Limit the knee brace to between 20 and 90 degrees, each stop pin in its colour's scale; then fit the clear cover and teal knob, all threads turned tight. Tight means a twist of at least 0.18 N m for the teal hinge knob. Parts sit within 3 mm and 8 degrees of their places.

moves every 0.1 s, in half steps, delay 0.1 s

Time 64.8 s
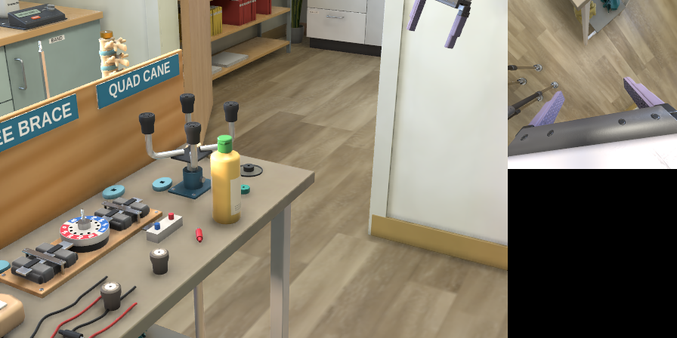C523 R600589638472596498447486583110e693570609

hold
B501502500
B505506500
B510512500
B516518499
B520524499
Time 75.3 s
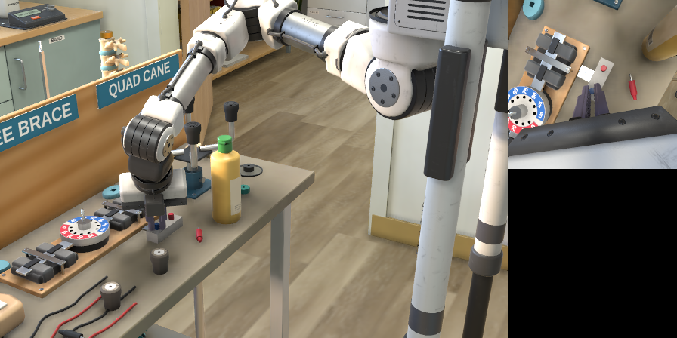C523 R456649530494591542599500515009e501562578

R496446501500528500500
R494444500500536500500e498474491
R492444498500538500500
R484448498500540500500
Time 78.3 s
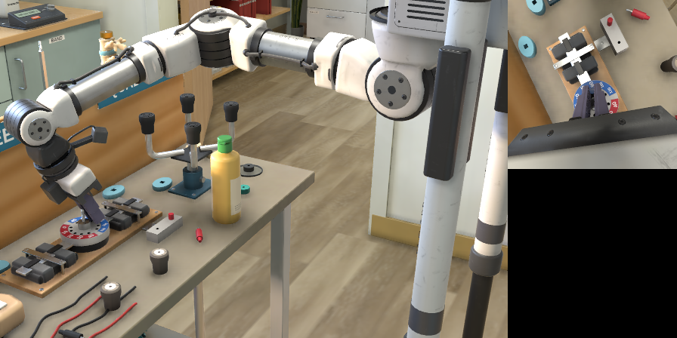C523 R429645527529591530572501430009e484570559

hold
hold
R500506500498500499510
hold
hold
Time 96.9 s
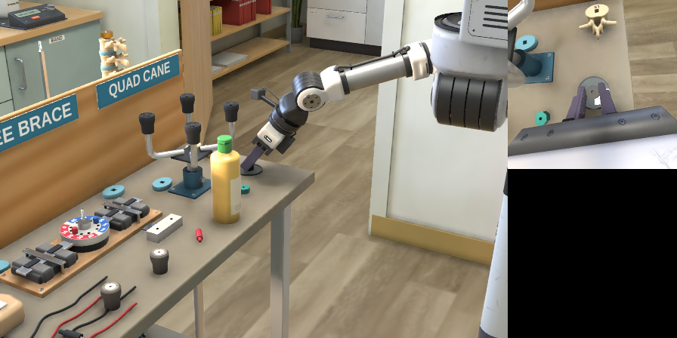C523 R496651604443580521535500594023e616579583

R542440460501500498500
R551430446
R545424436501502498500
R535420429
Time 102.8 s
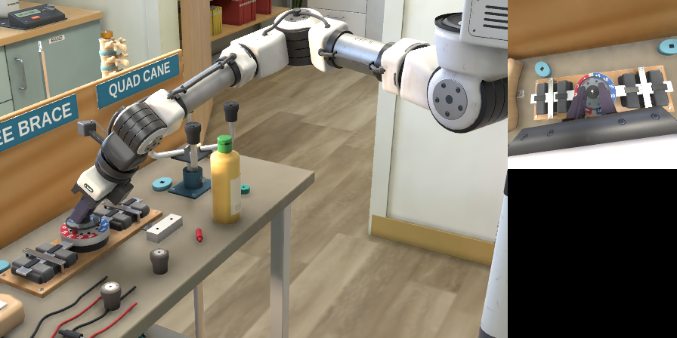C523 R423640522445580524540500592023e522571565

hold
hold
hold
hold
hold
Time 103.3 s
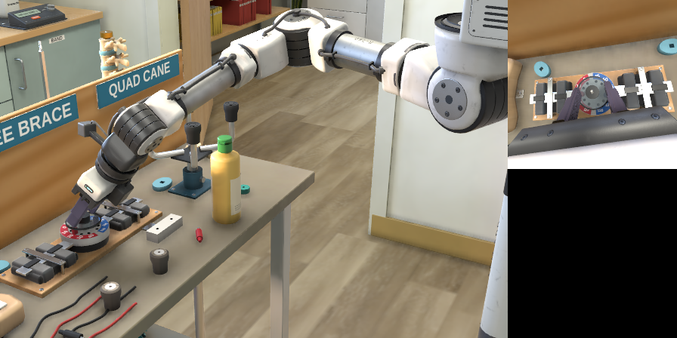C523 R423641522445580524540500592044e522572565

R501486498
R501468498
R507444504
R518430509e520458512
R536422519e537448523
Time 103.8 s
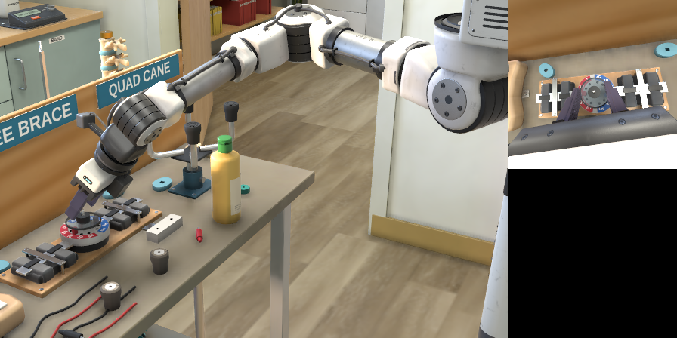C523 R424635522445580524540500592044e523569566

R553418525500498500500e555442532
R569424536
R575430542
R580438547500500500500
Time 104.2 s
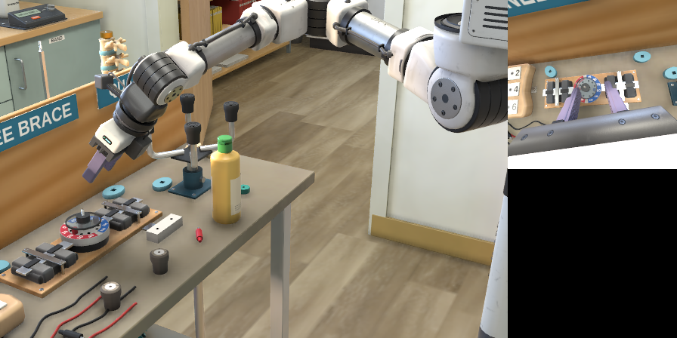C523 R434619527444580524539500592044e534558572

R582444550
R582450554500500500500e604466536
R584454557
R585460559500498500500
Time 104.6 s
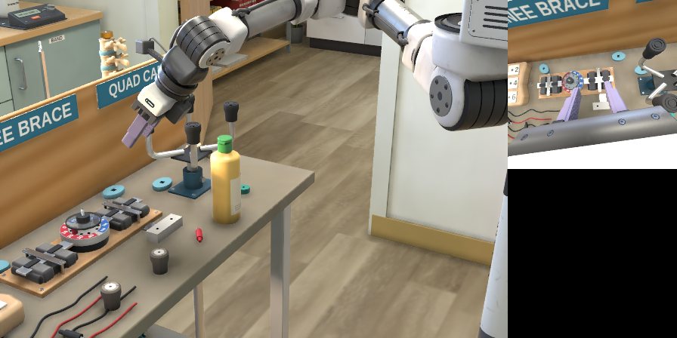C523 R450607537444579524539500592044e553551579

R585466561
R586474564e623492514
R586482564499500502500
R587494566
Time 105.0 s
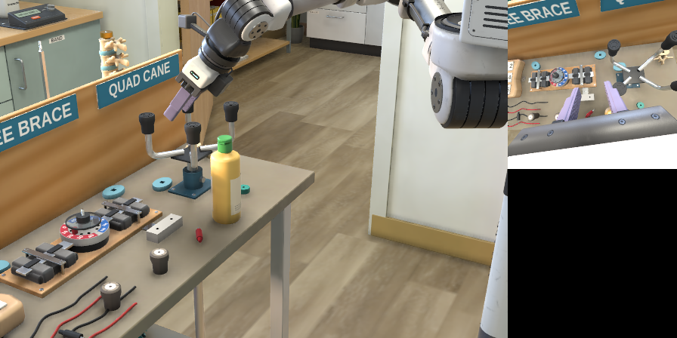C523 R467600549443579523538500593044e577548584

R585506568
R582526565500498500500
R577544559e612538486
R568566552500498500500
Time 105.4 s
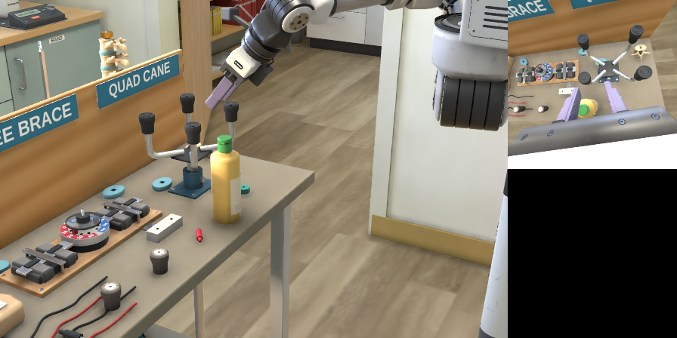C523 R485601562442578523537500593044e602553583

R556580545502498501500
R543594533
R533600524500498500500
R522606517
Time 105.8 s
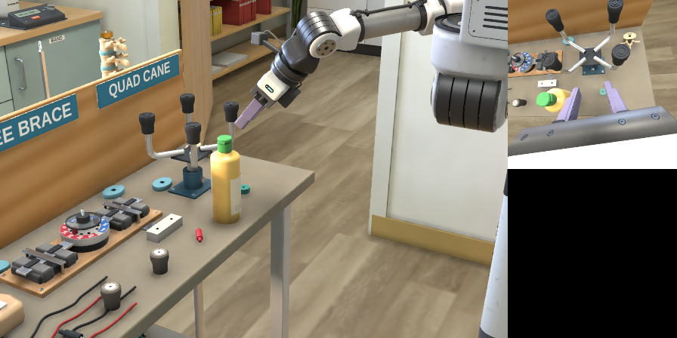C523 R497616571442578523536500593044e618564581

R515606513500498500500
R506600510
R500586506500498500500
R496562505
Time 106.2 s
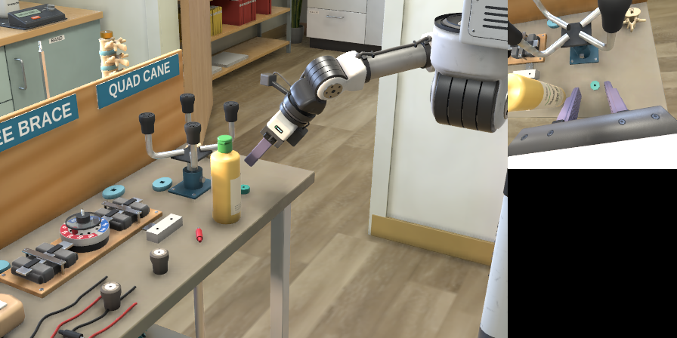C523 R500637574441578522535500594044e622577580

R498540501
R499518502
hold
hold
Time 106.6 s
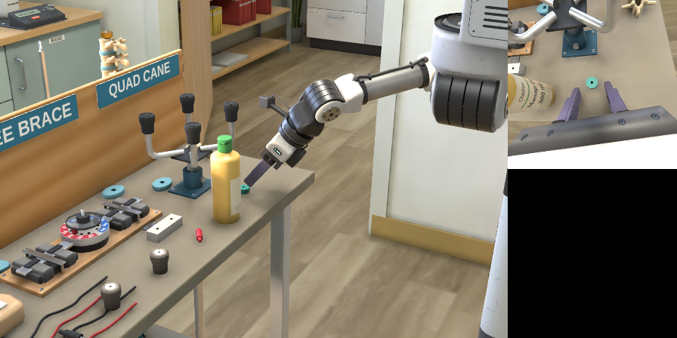C523 R500647575441578521534500594044e621584580

R500500500
hold
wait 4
R489508501
R481518503500502500500
